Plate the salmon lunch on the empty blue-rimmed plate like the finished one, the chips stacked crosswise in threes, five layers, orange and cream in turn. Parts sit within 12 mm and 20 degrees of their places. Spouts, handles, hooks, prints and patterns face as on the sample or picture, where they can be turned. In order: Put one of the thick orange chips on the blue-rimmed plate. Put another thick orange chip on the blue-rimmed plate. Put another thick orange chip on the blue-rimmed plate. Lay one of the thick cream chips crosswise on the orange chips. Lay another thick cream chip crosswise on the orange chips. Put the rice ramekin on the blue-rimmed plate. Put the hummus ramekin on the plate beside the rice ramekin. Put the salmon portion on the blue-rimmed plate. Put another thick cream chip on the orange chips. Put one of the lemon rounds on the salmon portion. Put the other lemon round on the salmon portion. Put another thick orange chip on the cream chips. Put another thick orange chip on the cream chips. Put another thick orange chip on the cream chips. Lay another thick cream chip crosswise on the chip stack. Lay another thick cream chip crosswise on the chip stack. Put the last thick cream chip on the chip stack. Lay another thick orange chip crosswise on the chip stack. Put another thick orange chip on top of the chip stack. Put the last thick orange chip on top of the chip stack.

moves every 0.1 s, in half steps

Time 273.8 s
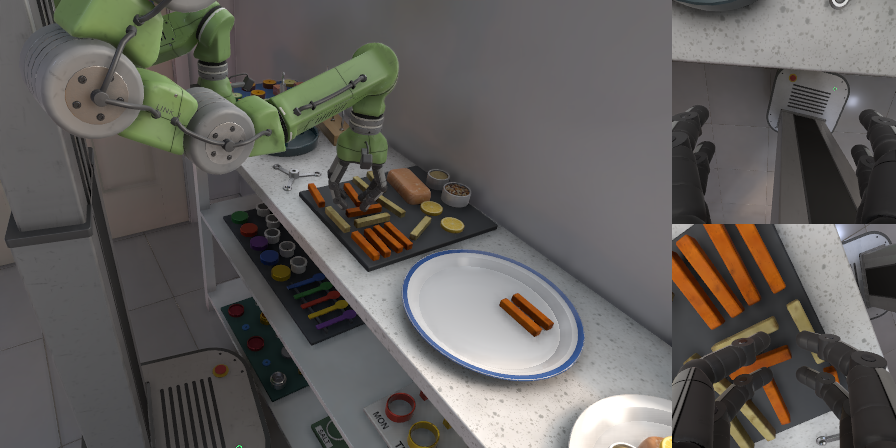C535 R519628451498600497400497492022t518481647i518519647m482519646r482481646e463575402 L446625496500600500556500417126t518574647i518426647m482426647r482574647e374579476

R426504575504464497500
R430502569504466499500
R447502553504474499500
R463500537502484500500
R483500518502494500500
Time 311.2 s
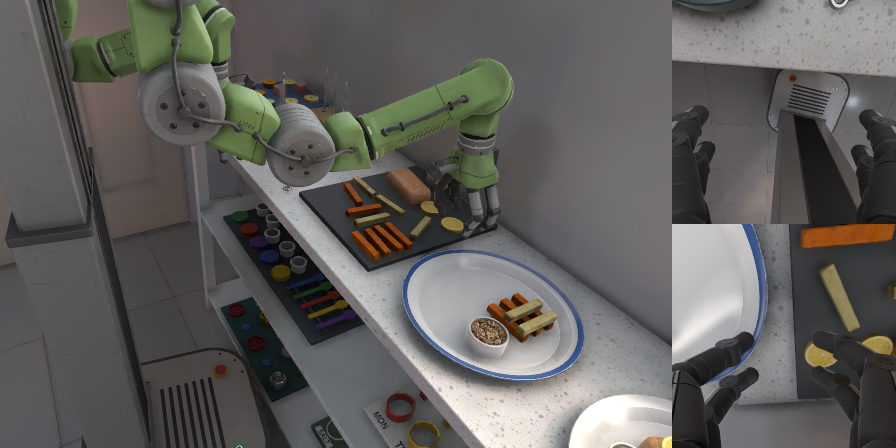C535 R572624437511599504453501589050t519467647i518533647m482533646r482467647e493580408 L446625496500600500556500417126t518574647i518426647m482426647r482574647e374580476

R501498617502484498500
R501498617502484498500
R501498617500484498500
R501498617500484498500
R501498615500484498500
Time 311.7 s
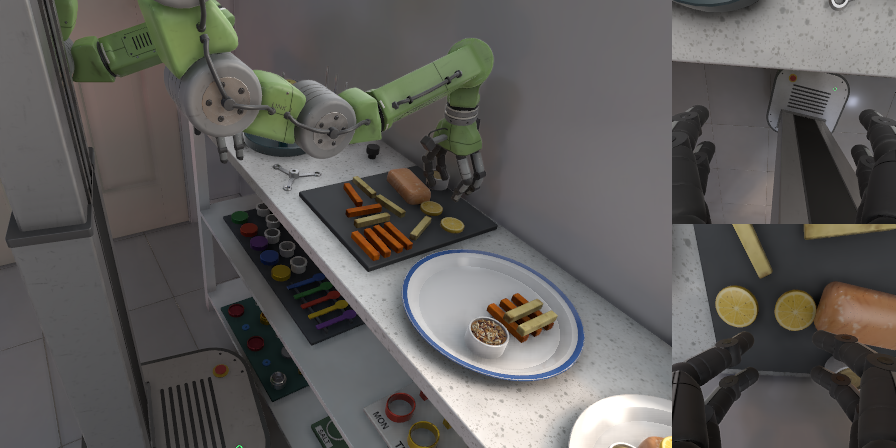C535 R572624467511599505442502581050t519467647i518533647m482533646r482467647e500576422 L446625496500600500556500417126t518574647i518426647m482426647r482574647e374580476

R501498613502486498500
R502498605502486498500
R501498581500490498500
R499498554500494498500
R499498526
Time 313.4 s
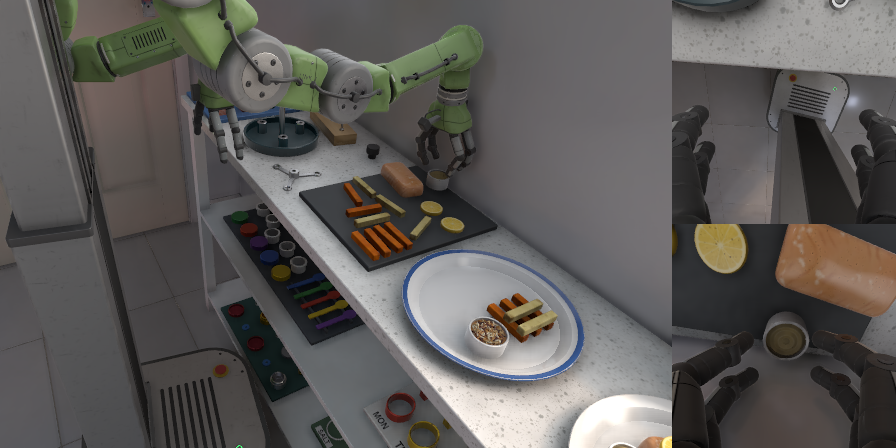C535 R573624489511599507434503575050t519467647i518533647m482533646r482467647e506567436 L446625496500600500556500417126t518574647i518426647m482426647r482574647e374580475

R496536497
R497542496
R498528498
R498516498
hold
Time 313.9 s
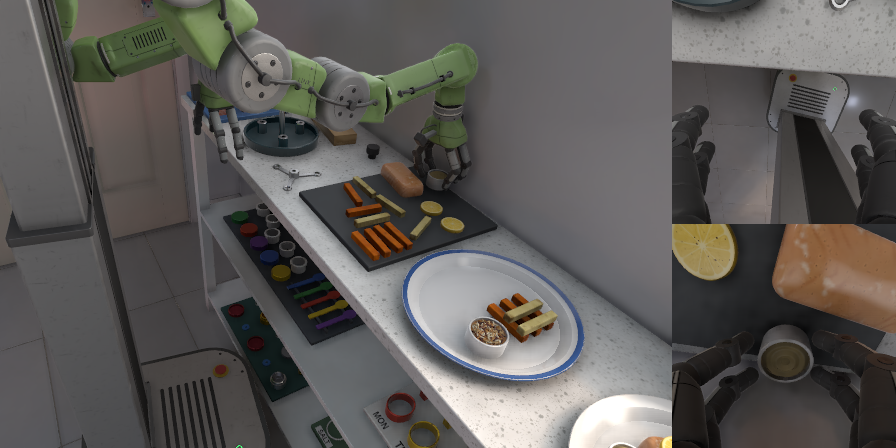C535 R572632489512599507434502575050t519467647i518533647m482533646r482467647e505570436 L446625496500600500556500417126t518574647i518426647m482426647r482574647e374580475

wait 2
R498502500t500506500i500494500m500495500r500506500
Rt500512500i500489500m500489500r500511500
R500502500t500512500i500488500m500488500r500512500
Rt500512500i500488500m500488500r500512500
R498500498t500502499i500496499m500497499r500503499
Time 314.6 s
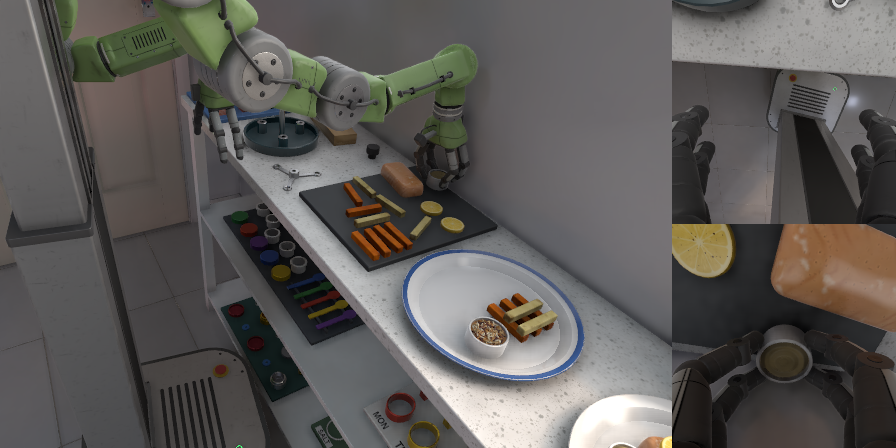C535 R573632489512599507434502575033t519476648i518525648m482526647r482475648e505570436 L446625496500600500556500417126t518574647i518426647m482426647r482574647e374580475

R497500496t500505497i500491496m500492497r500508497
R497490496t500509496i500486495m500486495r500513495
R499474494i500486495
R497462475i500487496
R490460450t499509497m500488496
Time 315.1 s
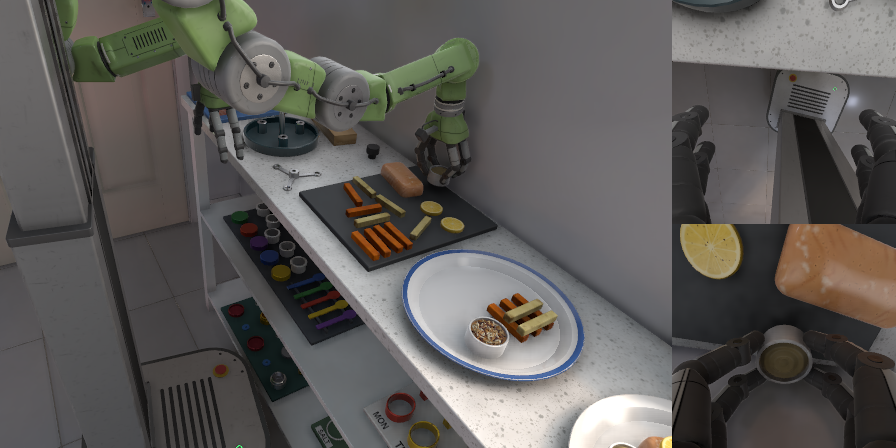C535 R572628487512599507434502575032t519476647i518524646m482525646r482476647e504570434 L446625496500600500556500417126t518574647i518426647m482426647r482574647e374580475

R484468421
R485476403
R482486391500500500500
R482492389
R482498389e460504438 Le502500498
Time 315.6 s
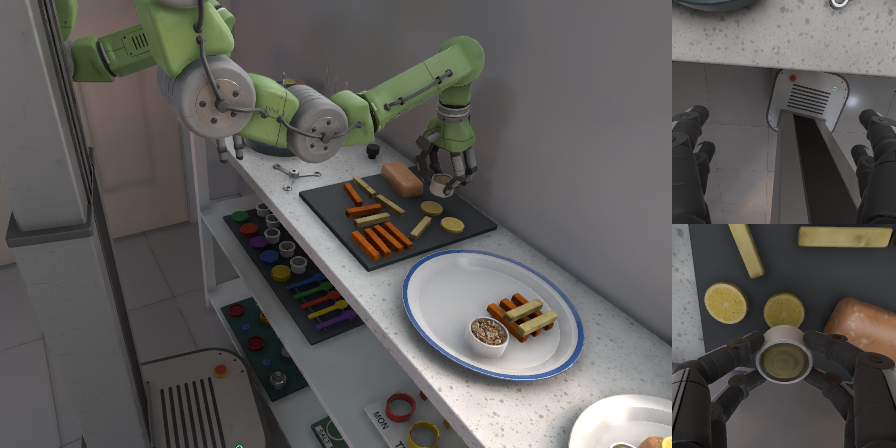C535 R568623464513599508434502575032t519476646i518524646m482525646r482476647e496578420 L446625496500600500556500417126t518574647i518426647m482426647r482574647e374580475

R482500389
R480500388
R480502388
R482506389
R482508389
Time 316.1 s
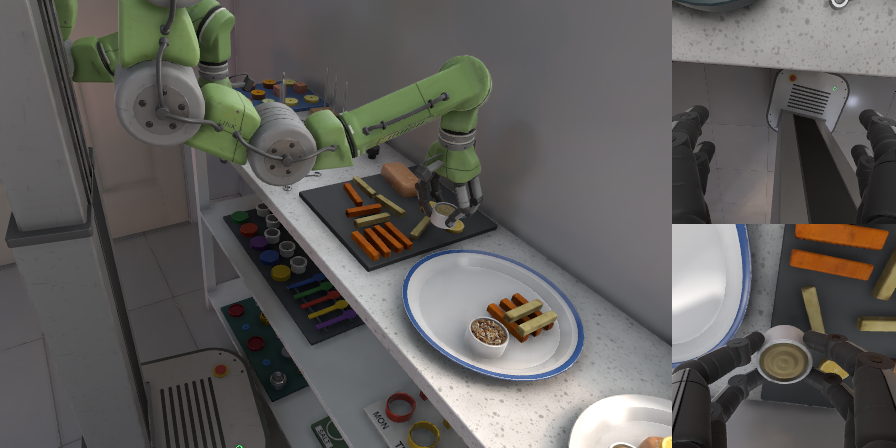C535 R564624436513599508434502575032t519476646i518524646m482525646r482476647e486580406 L446625496500600500556500417126t518574647i518426647m482426647r482574647e374580475

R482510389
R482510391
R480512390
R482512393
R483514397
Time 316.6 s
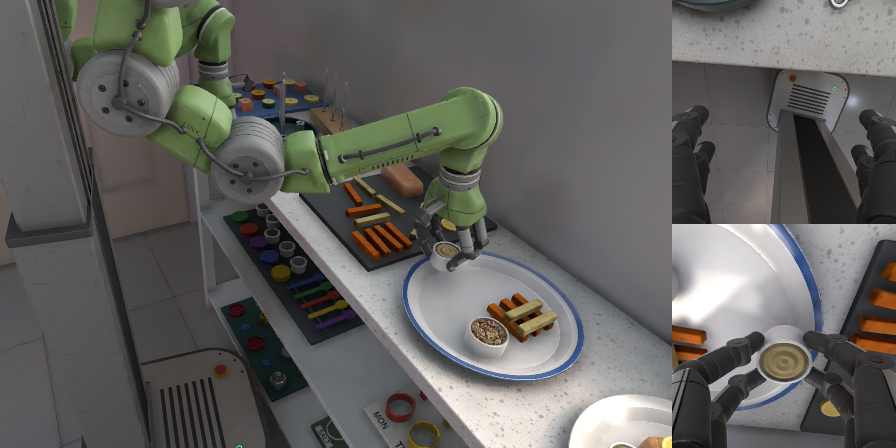C535 R560626408512599508434502575032t519476646i518524646m482525646r482476647e477582398 L446625496500600500556500417126t518574647i518426647m482426647r482574647e374580475

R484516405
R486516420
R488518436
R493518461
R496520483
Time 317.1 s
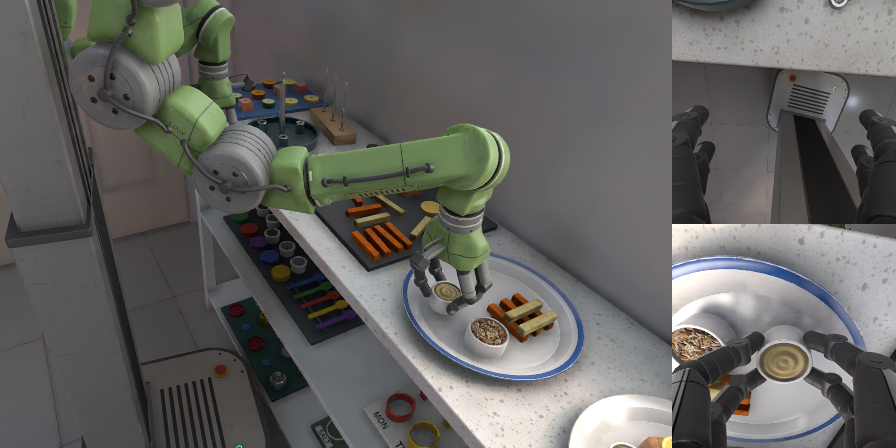C535 R557631389512599508434502575032t519476646i518524646m482525646r482476647e474584394 L446625496500600500556500417126t518574647i518426647m482426647r482574647e374580475

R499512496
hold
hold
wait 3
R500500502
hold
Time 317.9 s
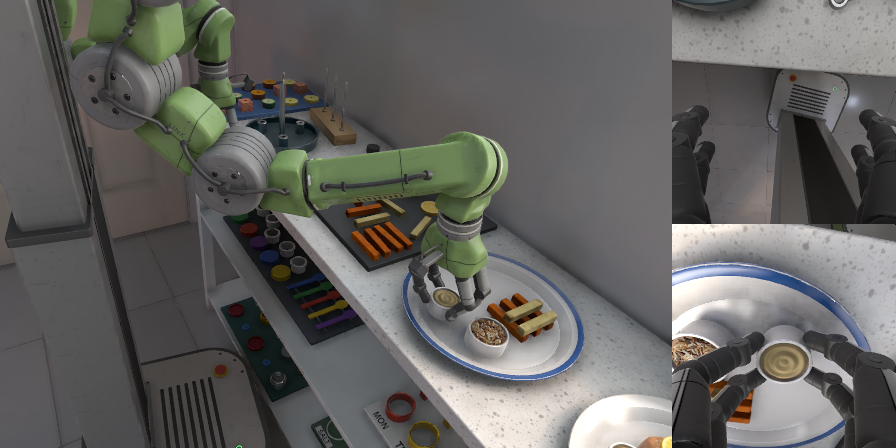C535 R557633388512599508434502575032t519476646i518524646m482525646r482476647e474584394 L446625496500600500556500417126t518574647i518426647m482426647r482574647e374580475

hold
hold
R498506502t500504499i500493498m500494498r500506498
R498512502t500499500i500499500m500499500r500501500
R498510500i500501500m500501500r500499500
Rt500499500i500502500m500502500r500499500
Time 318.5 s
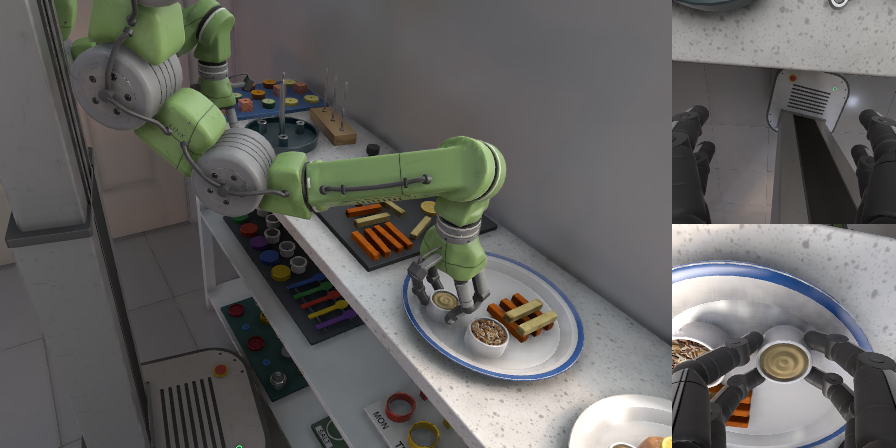C535 R557634389512599508434502575035t519475647i518525647m482526646r482475647e474585394 L446625496500600500556500417126t518574647i518426647m482426647r482574647e374580475

Rt500498500i500502500m500502500r500498500
Rt500497500i500503500m500503500r500497500
Rt500495500i500505500m500504500r500495500
R500496500i500504500m500503500
R500484502i500502500
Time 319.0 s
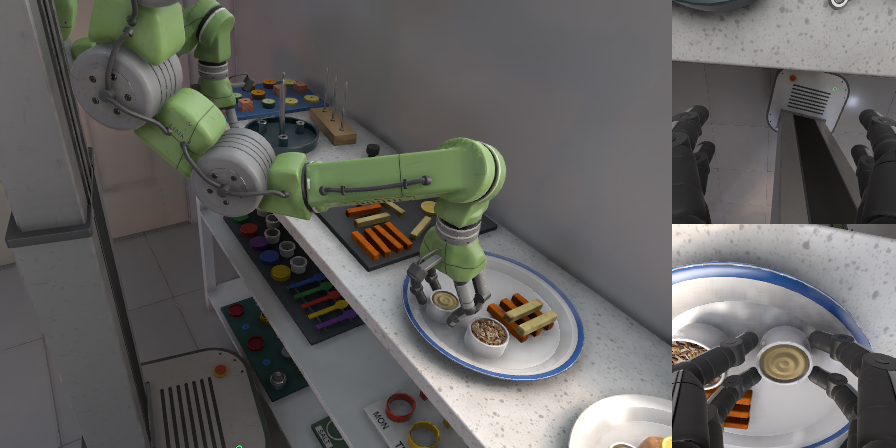C535 R557635388512599508434502575045t519470647i518530647m482530646r482470647e474585394 L446625496500600500556500417126t518574647i518426647m482426647r482574647e374580475

R500472502r500499500
R498462500
R498460500
R500472500
R500488500
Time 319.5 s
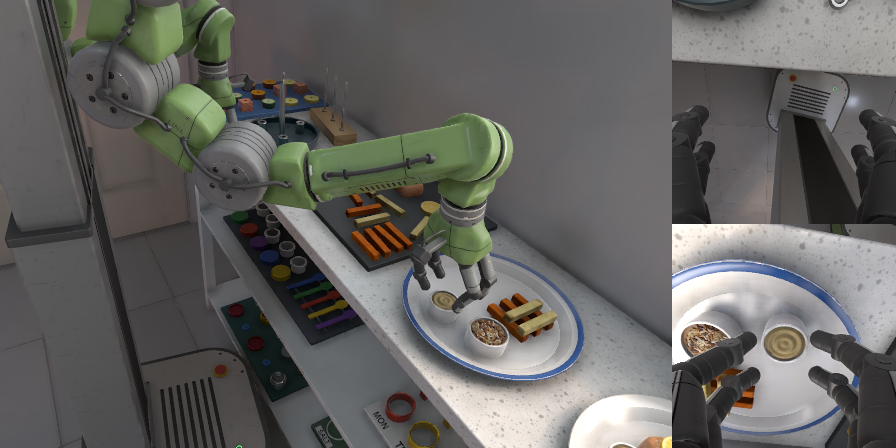C535 R557627389512599508434502575046t519469647i518531647m482531646r482469647e475582394 L446625496500600500556500417126t518574647i518426647m482426647r482574647e374580475

hold
hold
R498500518498496500500t500497500i500503500m500503500r500497500
R497500538498490500500t500492500i500508500m500508500r500492500
R495498566496480501500t500491500i500509500m500509500r500491500
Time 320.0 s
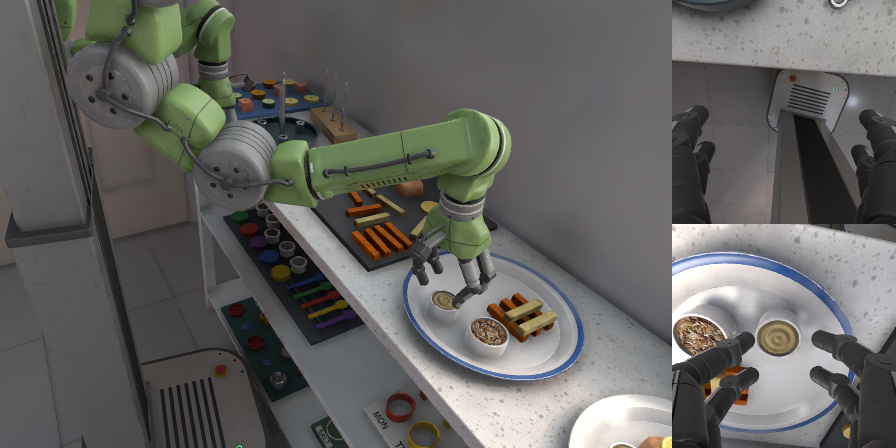C535 R557627392512599507432503573052t519466647i518534647m482534646r482466647e474582395 L446625496500600500556500417126t518574647i518426647m482426647r482574647e374580475

R495498586496470501500i500507500m500507500
R494498604494462501500
R494498610494460501500
R493496614494460501500
R493496612496460501500
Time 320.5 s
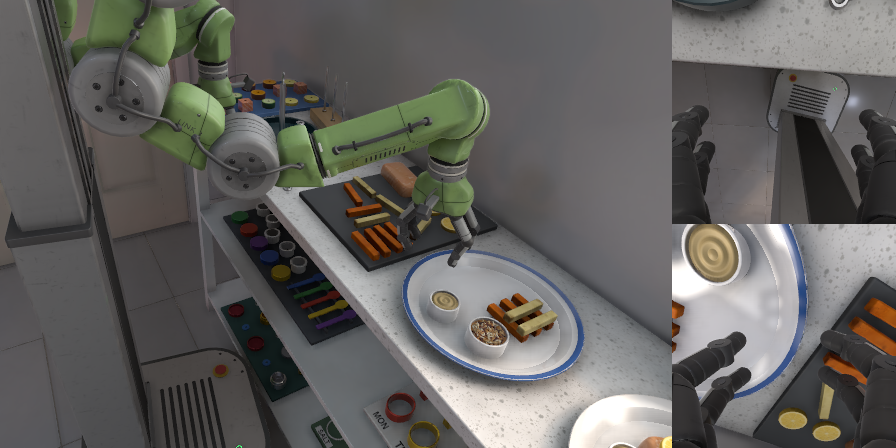C535 R555626417509600504413506548064t519460647i518540647m482540646r482460647e476581400 L446625496500600500556500417126t518574647i518426647m482426647r482574647e374580476

R495496612496460501500
R493498612497460504500
R493498612497460504500
R493498612498460502500
R493496612498458502500
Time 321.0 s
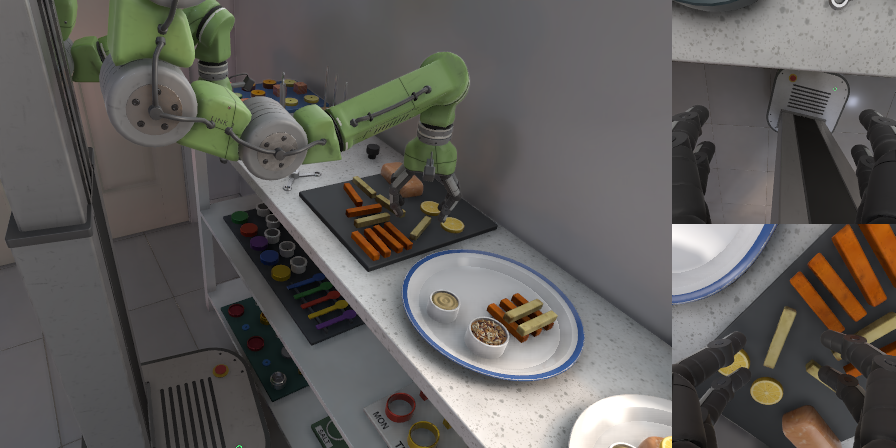C535 R554626446505600502401505514064t519460647i518540647m482540646r482460647e483578410 L446625496500600500556500417126t518574647i518426647m482426647r482574647e374580476

R493496612497458504500
R494496610497460504500
R494496610498460502500
R496496608500460502500
R495498602499464504500
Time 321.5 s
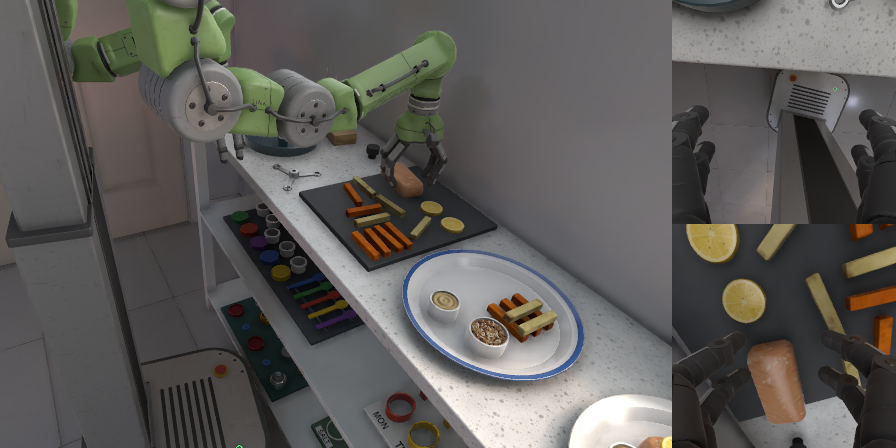C535 R552625475501600500402501478065t519460647i518540647m482540646r482460647e492572426 L446625496500600500556500417126t518574647i518426647m482426647r482574647e374580476

R495498580500472502500
R497496556502482500500
R499498526502492500500
R499498506
hold
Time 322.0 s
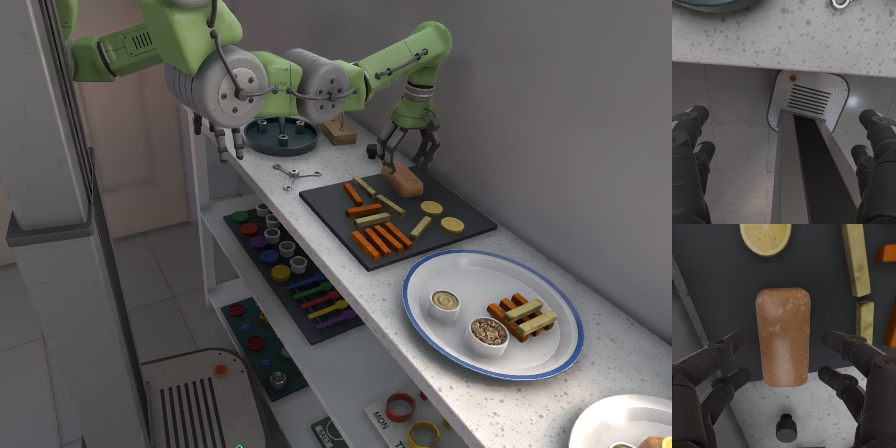C535 R552625488500600499407500464065t519460647i518540647m482540646r482460647e496568435 L446625496500600500556500417126t518574647i518426647m482426647r482574647e374580475

hold
hold
hold
hold
R499498496
hold
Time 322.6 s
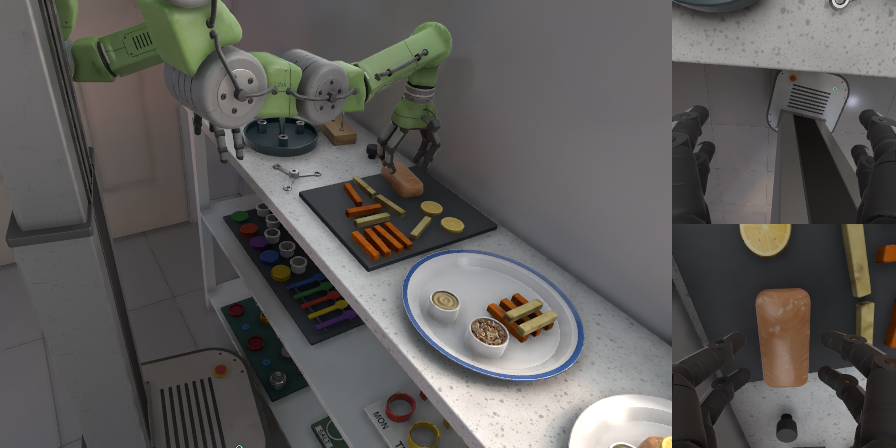C535 R552625488500600500407500464065t519460647i518540647m482540646r482460647e496568435 L446625496500600500556500417126t518574647i518426647m482426647r482574647e374580475

hold
hold
R498522498500498500500e498498498 Le500502500
R498542498
R498548498
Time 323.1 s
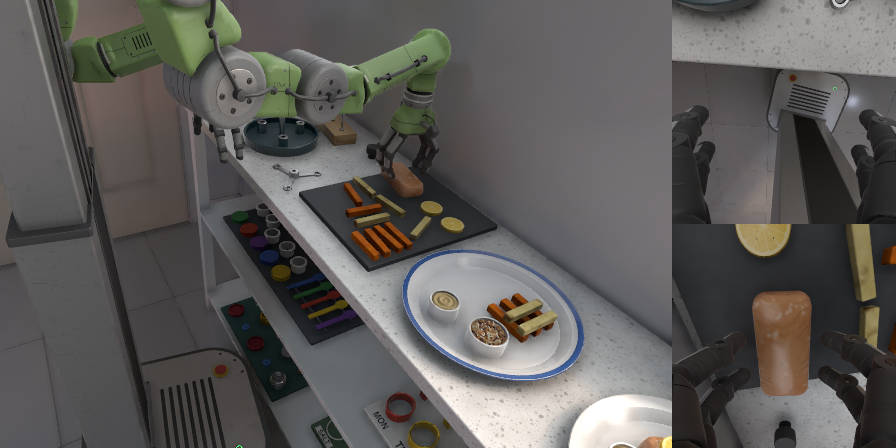C535 R552630488500600499407500463065t519460647i518540647m482540646r482460647e496568434 L446625496500600500556500417126t518574647i518426647m482426647r482574647e374580475

R498534498
R498520498502500498500
hold
hold
hold
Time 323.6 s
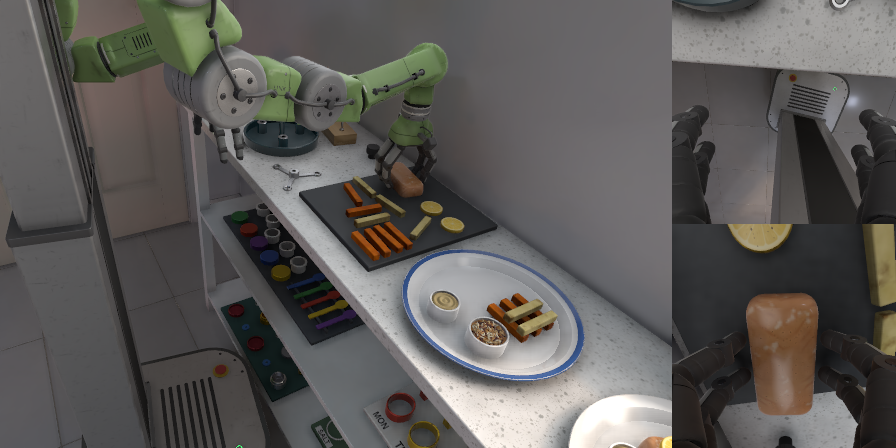C535 R552635488500600500407500463065t519460647i518540647m482540646r482460647e496570434 L446625496500600500556500417126t518574647i518426647m482426647r482574647e374580475

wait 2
R498500498t499506500i500494500m500494500r500506500
R498502498t499511500i500489500m500489500r500511500
Rt500512500i500488500m500488500r500512500
Rt500501500i500499500m500499500r500501500
Rt500503499i500493499m500494499r500506499
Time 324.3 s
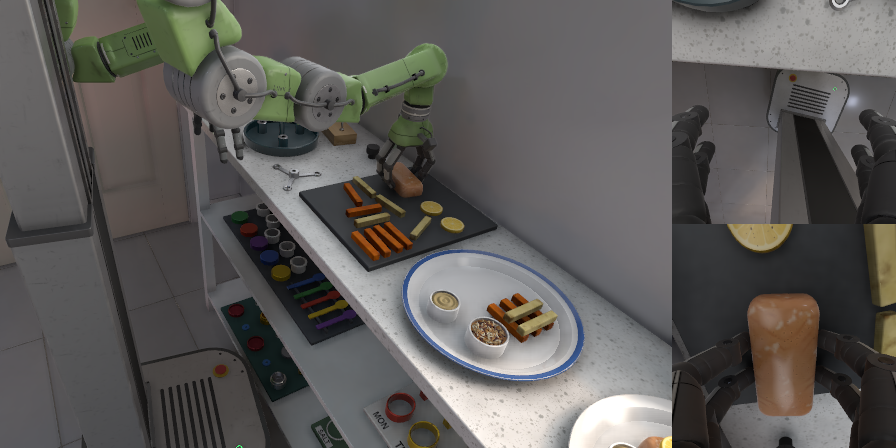C535 R552635488500600500407500463053t518466647i518535647m482535647r482466647e496571434 L446625496500600500556500417126t518574647i518426647m482426647r482574647e374580475

Rt500507498i500487497m500488497r500512497
Rt500510497i500484496m500485496r500515496
Ri500486497m500486497
Rt500509498
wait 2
R496496497
hold
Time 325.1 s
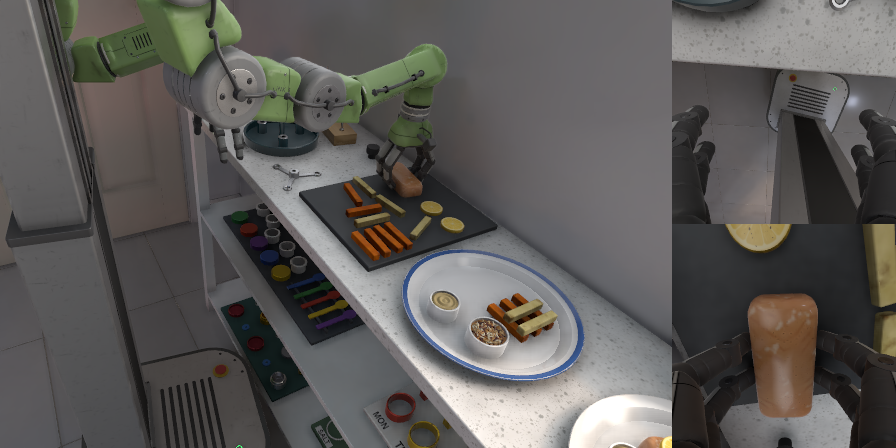C535 R551635487500600500407500463049t518468646i518533646m482533646r482468646e495571434 L446625496500600500556500417126t518574647i518426647m482426647r482574647e374580475

R498496500
R500496500
hold
R499490496
R499478494
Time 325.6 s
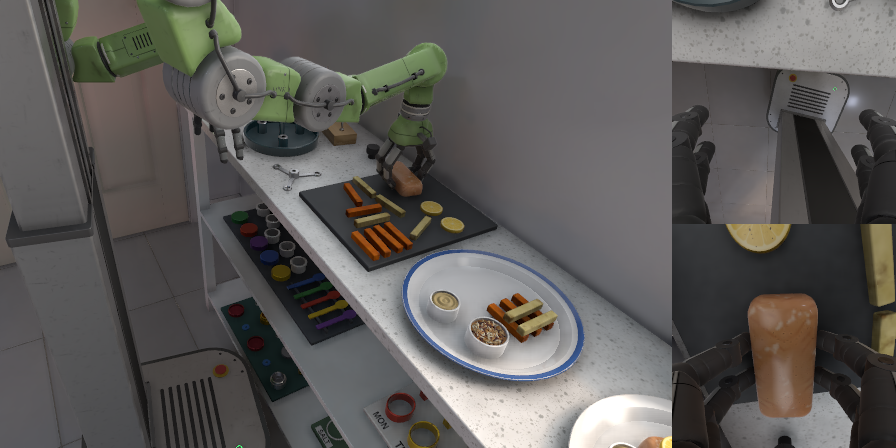C535 R551634487500600500407500463049t518468646i518533646m482533646r482468646e495571434 L446625496500600500556500417126t518574647i518426647m482426647r482574647e374580475

R505468478500510500500
R512468453500524502500
R517472432500534502500
R520478422500538500500
R521486416498540500500
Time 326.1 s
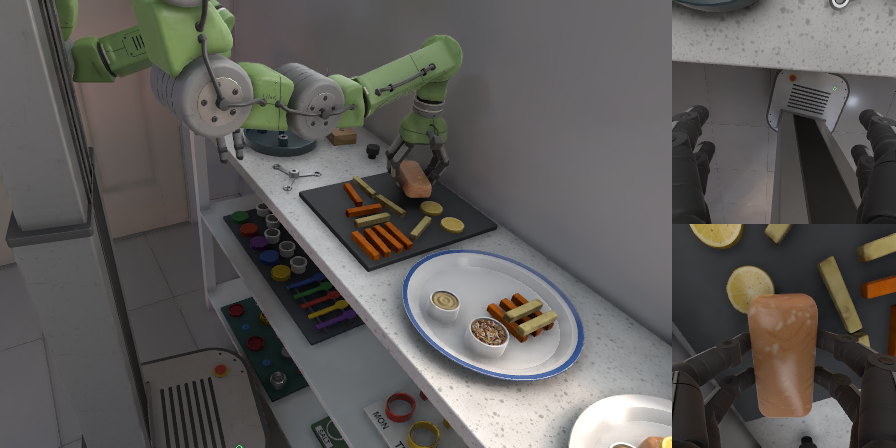C535 R555627473500600501401500487049t518468646i518533646m482533646r482468646e495571427 L446625496500600500556500417126t518574647i518426647m482426647r482574647e374580475

R521490414498542502500
R521492416500542502500
R521494416500540500500
R521498416498540500500
R521496416498540500500
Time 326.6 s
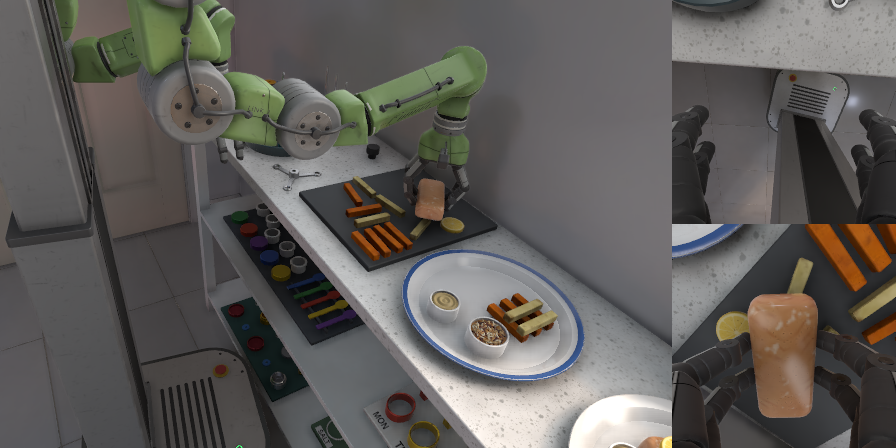C535 R561626452500600500403500524049t518468646i518533646m482533646r482468646e494574417 L446625496500600500556500417126t518574647i518426647m482426647r482574647e374580475

R521498416500540500500
R521500416500540500500
R521500416500542500500
R521502418498540500500
R521504418498540500500
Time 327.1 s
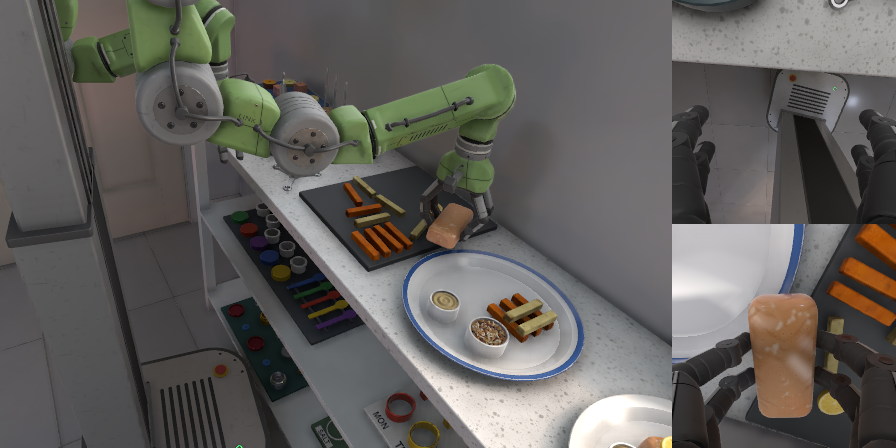C535 R567627431500600501417500556049t518468646i518533646m482533646r482468646e494576409 L446625496500600500556500417126t518574647i518426647m482426647r482574647e374580475

R523506416498540500500
R521508416500540500500
R521510418500540500500
R518514424500540500500
R517518430498536500500
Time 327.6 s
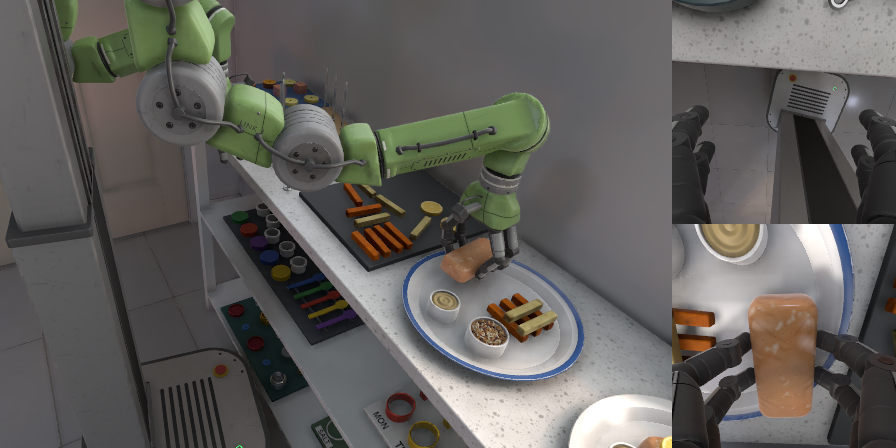C535 R573630410499600501443499582049t518468646i518533646m482533646r482468646e497577402 L446625496500600500556500417126t518574647i518426647m482426647r482574647e374580475

R513524447498528500500
R506526473
R501520492
R498508500
hold
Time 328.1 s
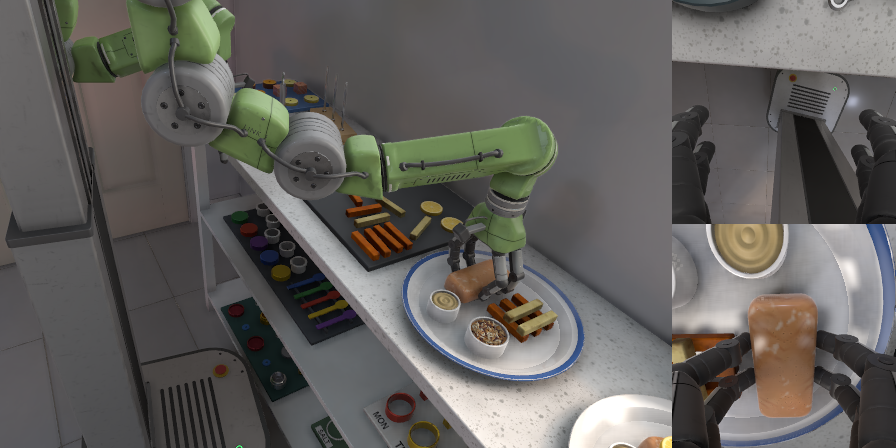C535 R575635405499600500450499587049t518468646i518533646m482533646r482468646e498579399 L446625496500600500556500417126t518574647i518426647m482426647r482574647e374580475

hold
R498498500500502500500
R498500500t500506499i500490498m500490498r500509498
R498506500t500502500i500496500m500497500r500503500
R496512499500500498500t500499500i500501500m500501500r500499500
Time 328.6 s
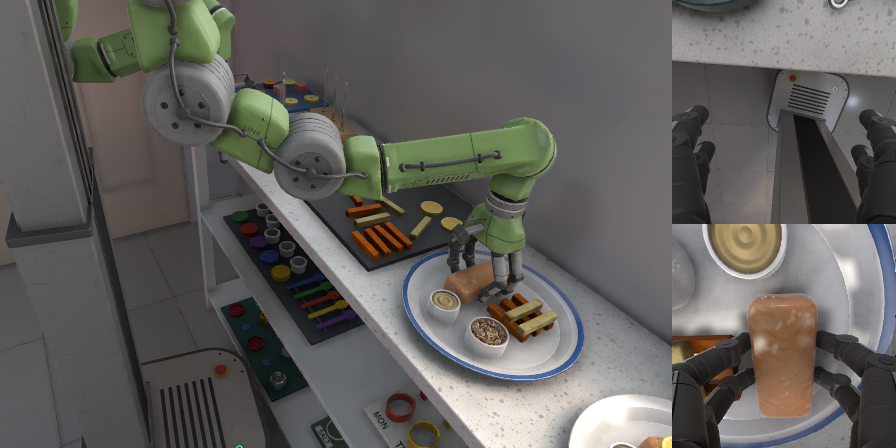C535 R575636405499600500451499587051t518467646i518533647m482533646r482467646e498580399 L446625496500600500556500417126t518574647i518426647m482426647r482574647e374580475

Rt500499500i500501500m500501500r500499500
R498502500t500499500i500502500m500502500r500499500
Rt500498500i500502500m500502500r500498500
Rt500497500i500503500m500503500r500497500
hold
R498496500
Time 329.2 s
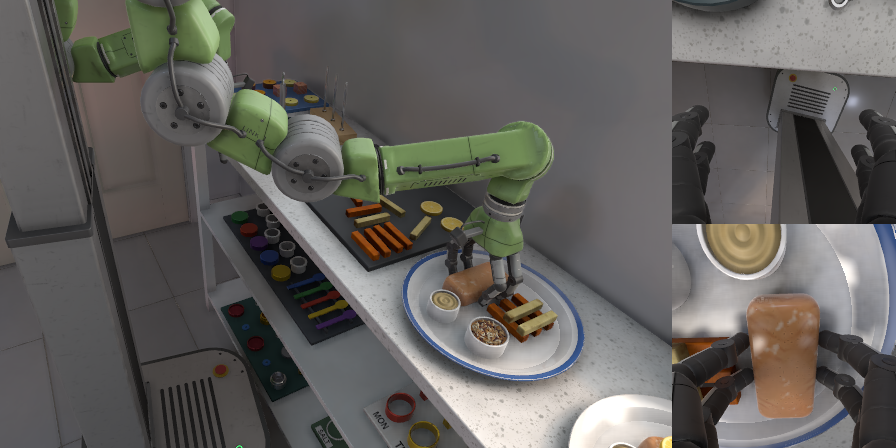C535 R574637405500600500451500587057t518463646i518537647m482537646r482463646e498580399 L446625496500600500556500417126t518574647i518426647m482426647r482574647e374580475

R498484500
R498468500r500499500
R498454502t500499500
R496452501
R496468499
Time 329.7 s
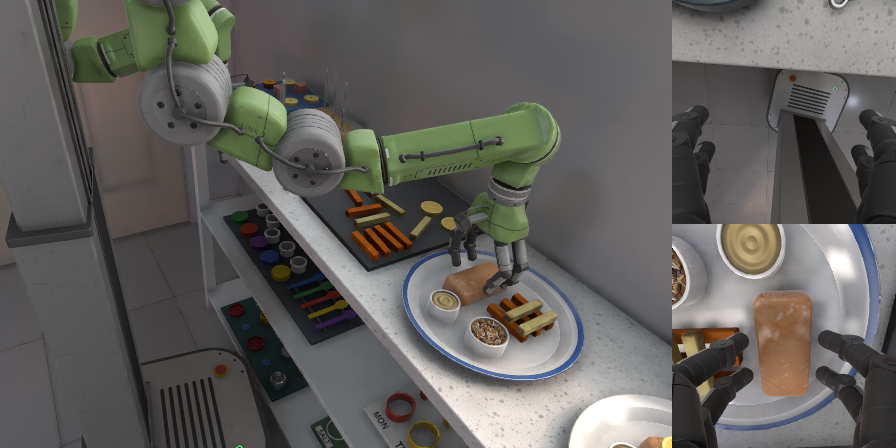C535 R574629405500600500451500587060t518462646i518538647m482538646r482462646e498578399 L446625496500600500556500417126t518574647i518426647m482426647r482574647e374580475

R498486500
hold
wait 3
R498500500
hold
R498500500
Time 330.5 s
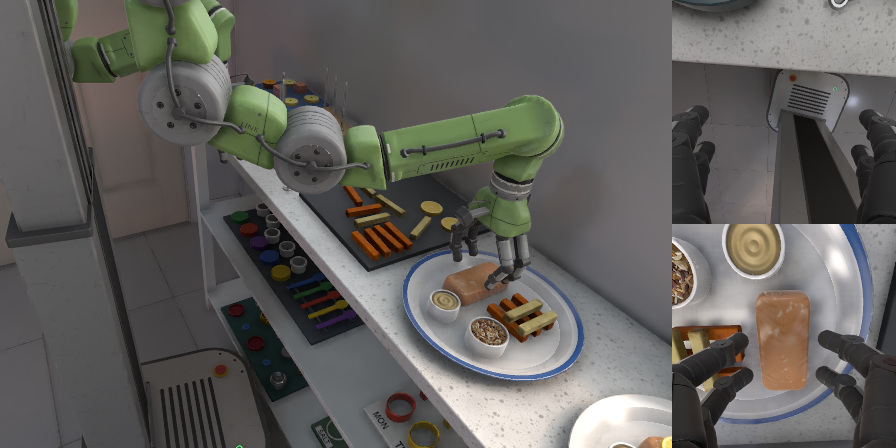C535 R574628405500600500451500587060t518462646i518538647m482538646r482462646e498577399 L446625496500600500556500417126t518574647i518426647m482426647r482574647e374580475

hold
hold
R489498511498492498500t500495500i500506500m500506500r500494500
R477496521494482497500t500489500i500512500m500512500r500488500
R466494530492472497500t500489500
R463492533490466497500
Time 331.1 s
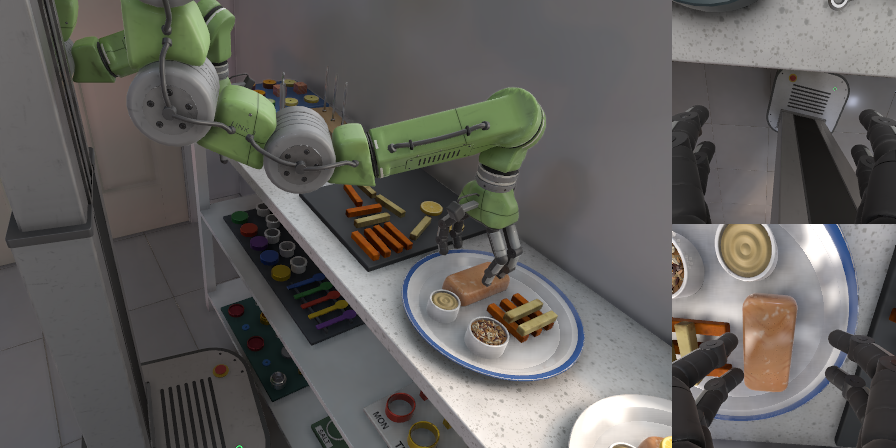C535 R570628409502600497439504579081t518451646i518548647m482548646r482452646e494578401 L446625496500600500556500417126t518574647i518426647m482426647r482574647e374580476

R461496535490462497500i500503500m500503500r500497500
R463496535490462499500
R463496533488462498500
R466496532488462500500
R463496533488462500500
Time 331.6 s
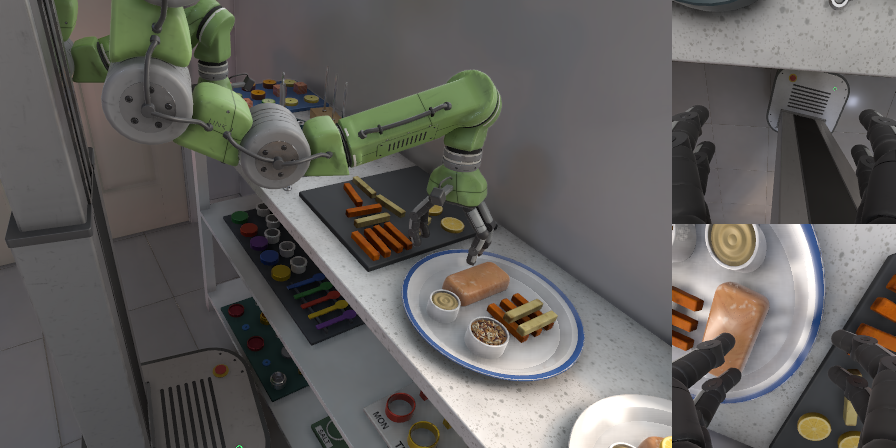C535 R561627417506599488416512553084t518450646i518550647m482550646r482450647e485579404 L446625496500600500556500417126t518574647i518426647m482426647r482574647e374580476

R463496533490462501500
R463496533488464500500
R463498533488464502500
R463496533488462502500
R463498533487462504500
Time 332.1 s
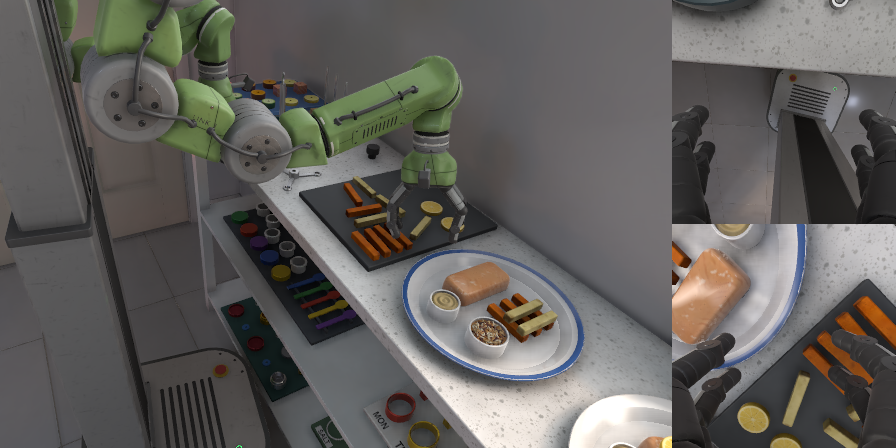C535 R552626426511597480403515521084t518450646i518550647m482550646r482450647e477579406 L446625496500600500556500417126t518574647i518426647m482426647r482574647e374580476

R463498533487464504500
R463498533487464504500
R463498533485464504500
R463500533485464506500
R465500534485464506500
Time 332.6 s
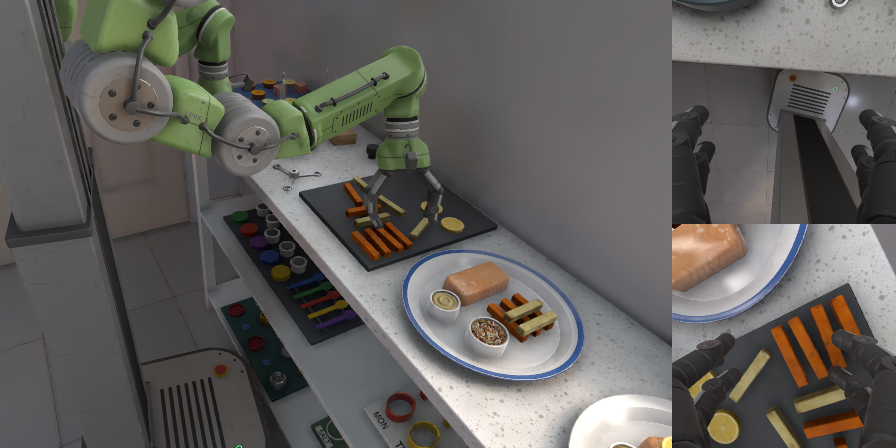C535 R544625434515595472401512491084t518450646i518550647m482550646r482450647e472577408 L446625496500600500556500417126t518574647i518426647m482426647r482574647e374580476

R463500533485464508500
R463500533485464508500
R466504532485464508500
R470508528487470506500
R475510523491478507500
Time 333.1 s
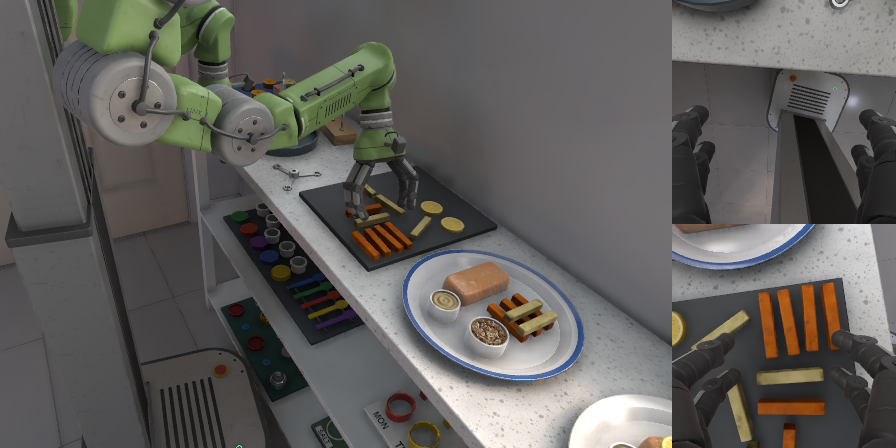C535 R535626443519592464409502458084t518450646i518550647m482550646r482450647e470575410 L446625496500600500556500417126t518574647i518426647m482426647r482574647e374580476

R484506514496488503500
hold
hold
R500500498
hold
hold
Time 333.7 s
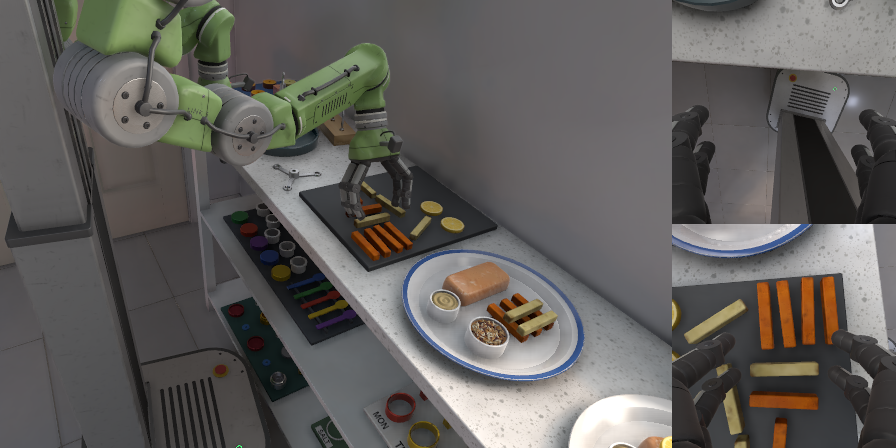C535 R533627444519591464411501455084t518450646i518550647m482550646r482450647e469575410 L446625496500600500556500417126t518574647i518426647m482426647r482574647e374580475

hold
R500500498
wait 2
R500500500
hold
R500506500
R500520498500500502500
R500528498
R498528498
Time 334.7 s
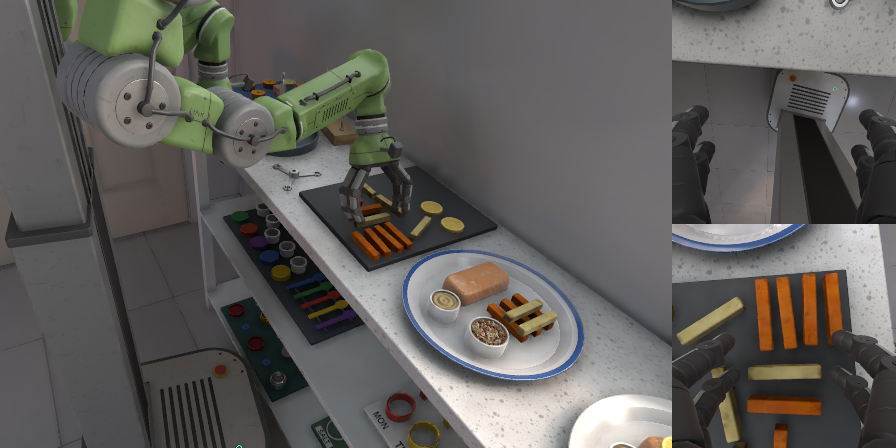C535 R534631444518591464411500455084t518450646i518550647m482550646r482450647e470577411 L446625496500600500556500417126t518574647i518426647m482426647r482574647e374580475

R498518500
hold
hold
R500500498
hold
Rt500508500i500495500m500494500r500506500
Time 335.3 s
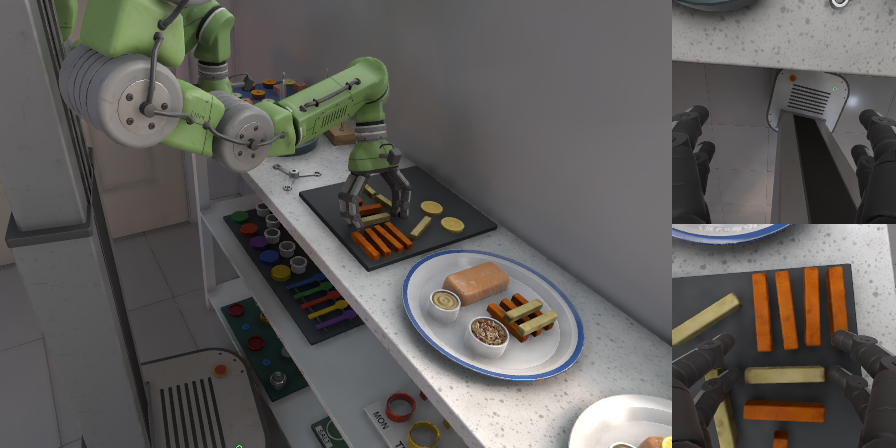C535 R534633444518591464411500455084t518450646i518550647m482550646r482450647e470578410 L446625496500600500556500417126t518574647i518426647m482426647r482574647e374580475

R498502498t500512500i500489500m500488500r500511500
R498504498t500504500i500496500m500495500r500504500
Rt500502500i500496500m500495500r500505500
Rm500495500
Ri500498500
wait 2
R500494498r500505500
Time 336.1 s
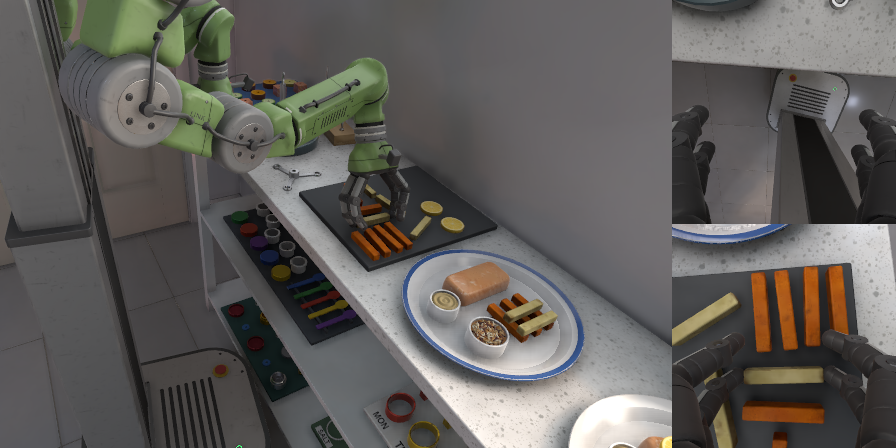C535 R533634444518591464411500455067t518458646i518541647m482544646r482454646e469578410 L446625496500600500556500417126t518574647i518426647m482426647r482574647e374580475

R500480498
R512466487
R528456471496500497500
R549458452495498495500
R567468434493498495500
